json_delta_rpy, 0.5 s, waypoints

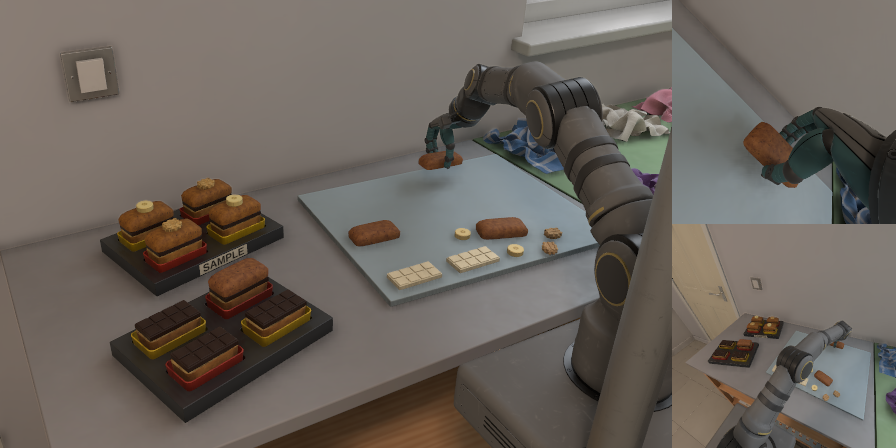R 685 -146 68, -1 1 -100, 100 -4 -1, 39, tips 12 12 105, 18 63 106, 4 63 106. Base. Camera -388 672 693, 76 -41 -51, -47 -88 1

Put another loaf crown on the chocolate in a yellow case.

{"arm": {"position": {"x": -1.4, "y": 4.1, "z": 1.7}, "rotation": {"roll": -0.2, "pitch": -0.1, "yaw": 0.0}, "grip": 0.29, "thumb": {"thumb_x": 0.2, "thumb_y": 4.4, "thumb_z": -0.2}, "index": {"index_x": -0.1, "index_y": -3.5, "index_z": -0.4}, "middle": {"middle_x": 0.0, "middle_y": -1.1, "middle_z": -0.1}}, "base": {"forward": -47.8, "left": 106.1, "turn_left": 0.0}}
